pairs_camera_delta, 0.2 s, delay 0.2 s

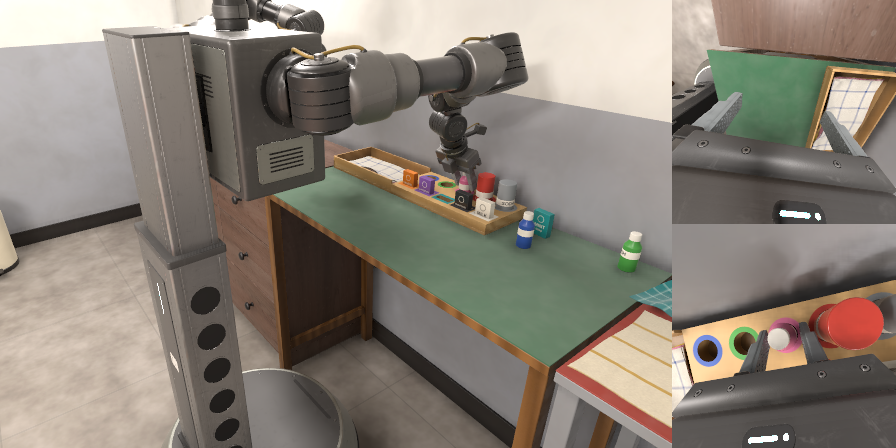R 361 -114 1324, 39 66 64, 59 36 -72, 42. L -69 -301 1466, 2 90 44, 88 -22 41, 110. Base. Camera 547, -2 -90 -44

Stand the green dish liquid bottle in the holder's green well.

R: position x=-17 y=-35 z=-31 rotation rx=+0.1 ry=+0.0 rz=+0.0 | L: position x=+0 y=+0 z=+0
